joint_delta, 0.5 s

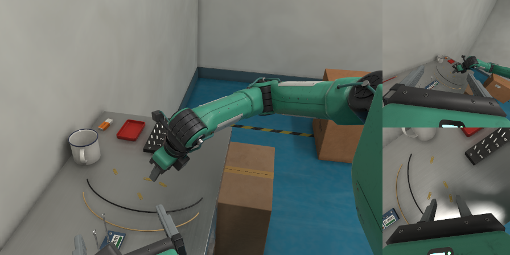R joints 44 53 -48 119 -139 102 83, 563 -332 66, 37 -26 -89, -58 -81 -1, 49. L joints 43 34 -22 120 -96 58 -6, 567 80 329, 36 -91 -19, -91 -39 12, 110. Torso joints 584. Camera 457 423 759, 2 -81 -59, -100 -3 0

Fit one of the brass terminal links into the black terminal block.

R485506496493490478498475
